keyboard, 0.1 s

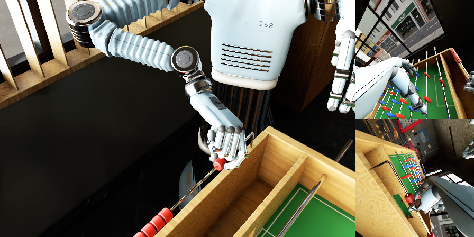R 101 605 503, -25 88 -40, 74 -9 -67, 3, tips 17 68 126, 16 106 128, 7 68 73, -9 63 63, -21 61 56. L 272 340 462, 0 100 0, 31 0 95, 108, tips 16 -23 126, 25 -155 127, 7 -155 127, -11 -156 122, -28 -156 103. Camera 1553, 0 68 73, 100 0 0

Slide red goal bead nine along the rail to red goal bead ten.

R> z4 thumb 1 7 0 index 0 1 0 middle 0 -1 -3 ring 0 0 -3 little -1 0 -2
